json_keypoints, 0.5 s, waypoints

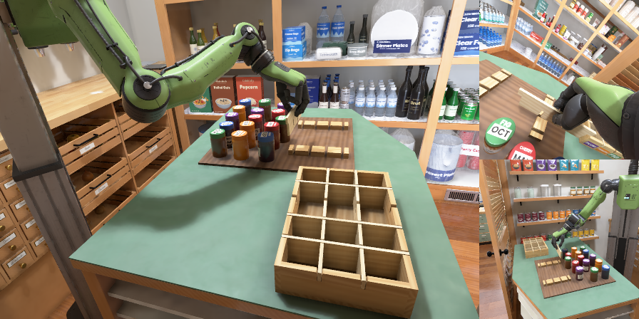R 496 -434 1033, 9 -8 -99, 56 -82 12, 0, tips 16 38 124, 24 53 125, 6 53 125, -10 41 58. Base. Camera -39 -990 1293, 47 75 -46, 82 -57 -8
{"arm": {"points": [485.8, -424.3, 1152.6, 490.7, -425.6, 1032.3, 501.9, -442.1, 1034.6], "thumb": [15.7, 38.2, 123.6], "index": [24.2, 52.7, 125.0], "middle": [6.3, 53.2, 124.8], "ring": [-10.1, 41.2, 58.2]}, "base": [0.0, 0.0, 0.000]}

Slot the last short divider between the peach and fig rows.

{"arm": {"points": [471.3, -539.5, 1147.7, 474.6, -536.9, 1027.4, 474.8, -556.8, 1028.6], "thumb": [18.3, 56.4, 116.5], "index": [21.6, 43.1, 121.1], "middle": [5.5, 44.6, 120.5]}}
